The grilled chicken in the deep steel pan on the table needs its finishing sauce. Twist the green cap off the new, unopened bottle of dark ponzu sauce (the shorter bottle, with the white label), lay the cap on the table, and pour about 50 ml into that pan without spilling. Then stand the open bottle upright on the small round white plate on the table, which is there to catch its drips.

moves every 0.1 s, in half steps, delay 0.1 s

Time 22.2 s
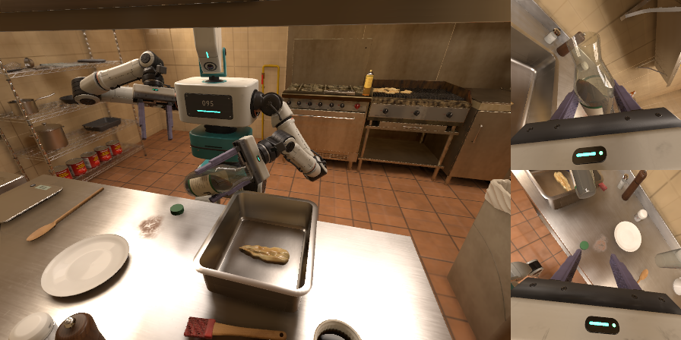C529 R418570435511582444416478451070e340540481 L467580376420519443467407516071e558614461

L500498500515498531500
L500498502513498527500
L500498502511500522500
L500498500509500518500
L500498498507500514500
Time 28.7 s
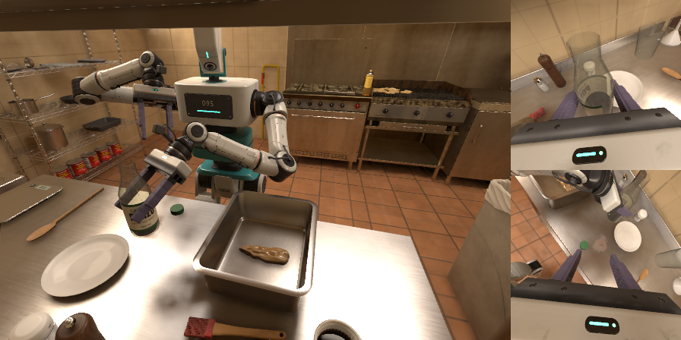C529 R418570435511582444416477451070e340540481 L416592361445551433423500564071e517592425

L397540478500512502500
L397538478500512500500
L401536478500512500500
L415532481500512502500
L431526485500510502500
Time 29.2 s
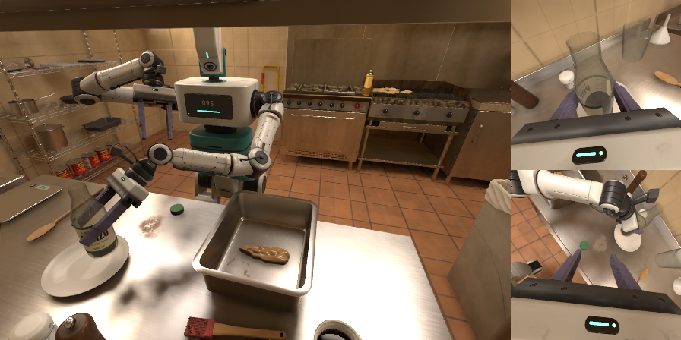C529 R418571435511582444416478451070e340540481 L389603355438551440431500572071e496588427

L452516488
L472510495500502502500
L488504498500502502500
hold
hold
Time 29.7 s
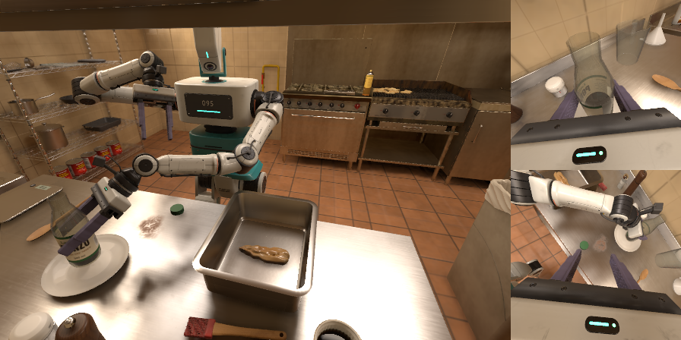C529 R418571435511582444416478451070e340540481 L381606353436550442433500574071e489585428

hold
hold
hold
L500504500
L500512500
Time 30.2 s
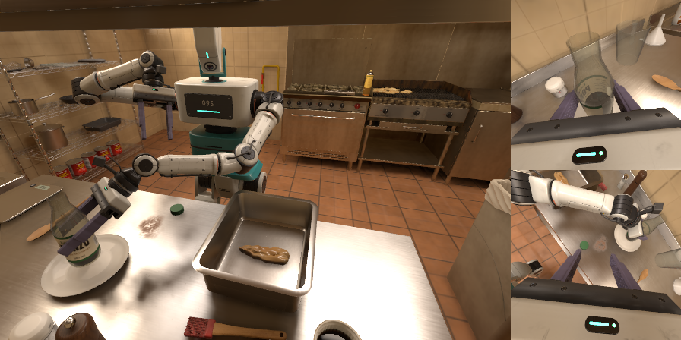C529 R418571435511582444416478451070e340540481 L382606353436550442433500574071e490585428

L500518500
L500522502
L500520502
L500514500
hold
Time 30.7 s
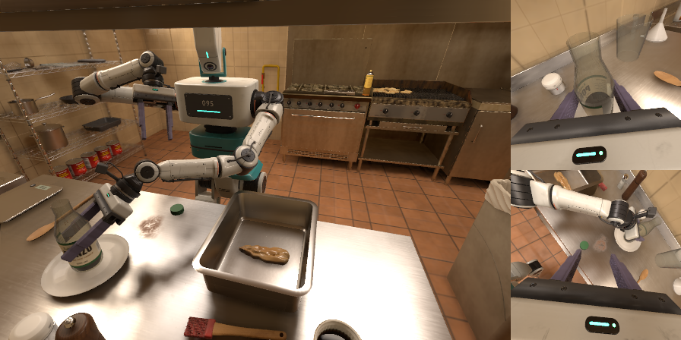C529 R418570435511582444416478451070e340540481 L381611353436550442433500574071e489588429

L502504500
hold
hold
hold
L502504500502500498533
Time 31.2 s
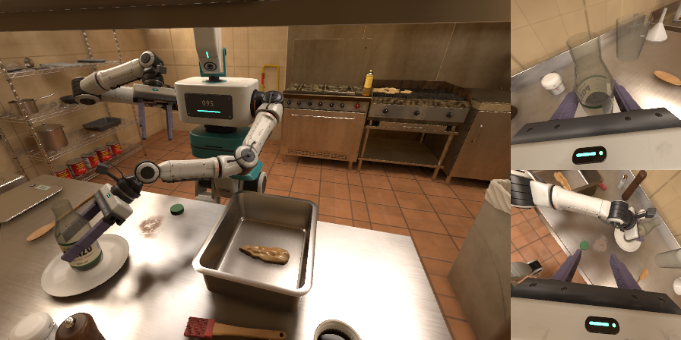C529 R418570435511582444416478451070e340540481 L381611353436550442433500574071e490588429

hold
L500504500500500500500
hold
hold
hold
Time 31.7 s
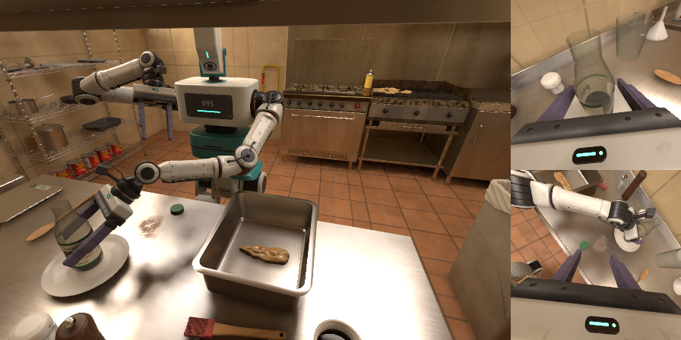C529 R418571435511582444416478451070e340540481 L381611353436550442433500574104e489588429

L506496504
L517488515
L533478529
L552464548
L566452559
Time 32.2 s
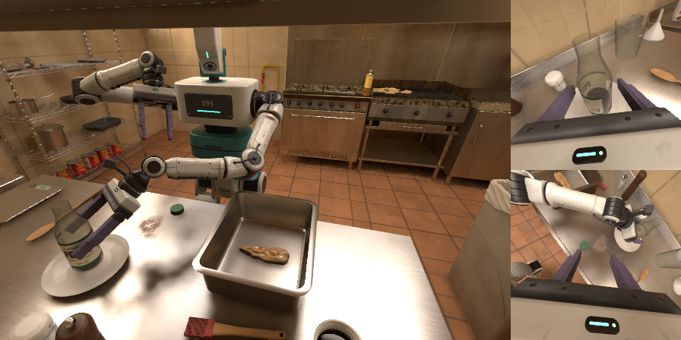C529 R418571435511582444416478451070e340540481 L389606359436550442433500574104e499591428

L570440563
L562444556
L544458542
L525476525
L510490510
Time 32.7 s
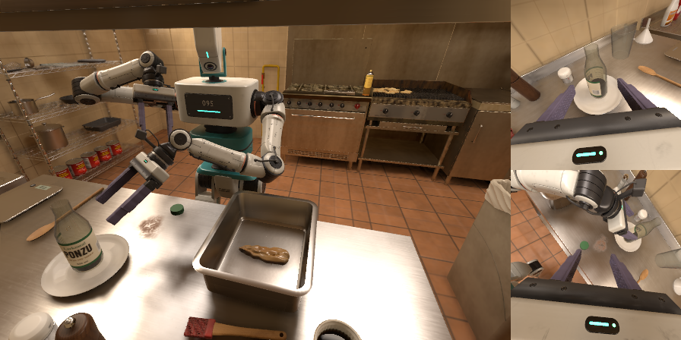C529 R418570435511582444416478451070e340540481 L403594372436550442433500574104e512593426

hold
hold
hold
hold
L498498500
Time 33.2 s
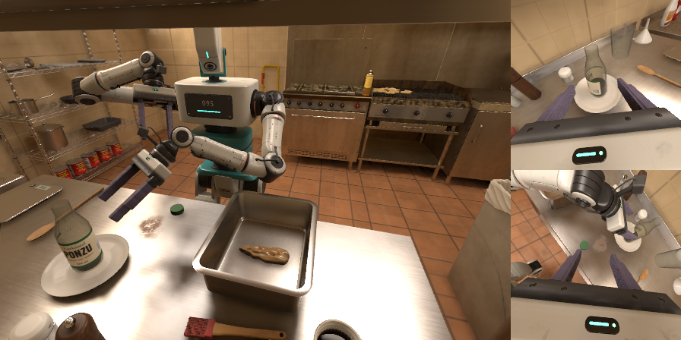C529 R418570435511582444416478451070e340540481 L403594372436550442433500574104e512593426

hold
hold
hold
hold
hold
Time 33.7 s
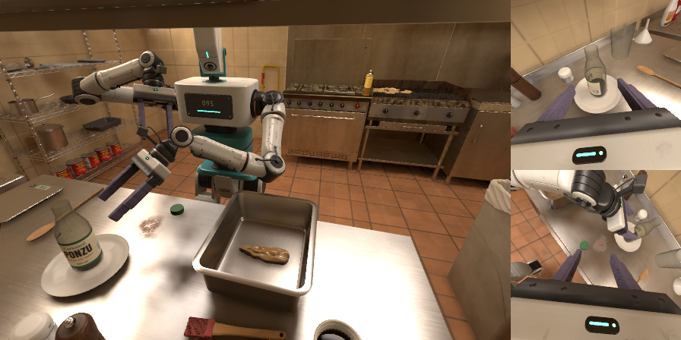C529 R418570435511582444416478451070e340540481 L403594372436550442433500574104e512593426

hold
hold
hold
hold
hold
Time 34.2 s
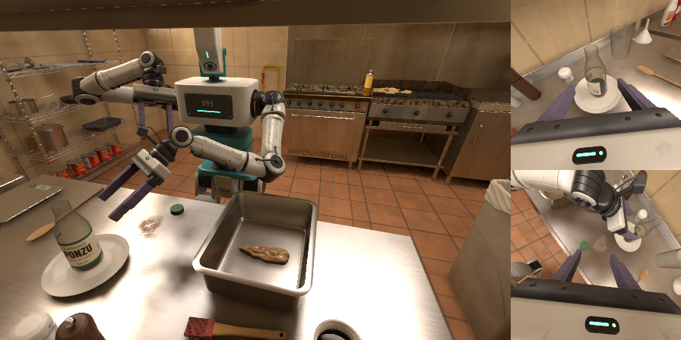C529 R418570435511582444416478451070e340540481 L403594372436550442433500574104e512593426

hold
hold
hold
hold
hold
